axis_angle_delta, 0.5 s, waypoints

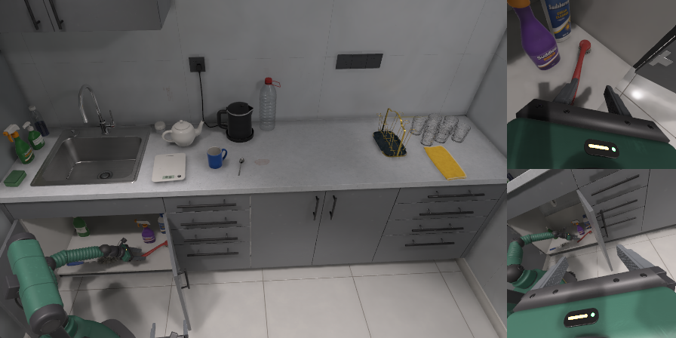R 310 -322 678, 57 66 -49, 70 -70 -14, 110. L 641 366 214, 65 -23 -72, -34 -94 -1, 60. Base. Camera -24 -973 2093, 61 43 -66, 58 -82 0

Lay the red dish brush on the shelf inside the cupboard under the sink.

right position: 0.0 0.0 0.0; rotation: 0.84 -0.55 0.07 0.1
left position: -6.1 -7.4 2.7; rotation: -0.30 0.54 -0.78 0.6; gripper: 11.0
base: 0.0 0.0 0.0
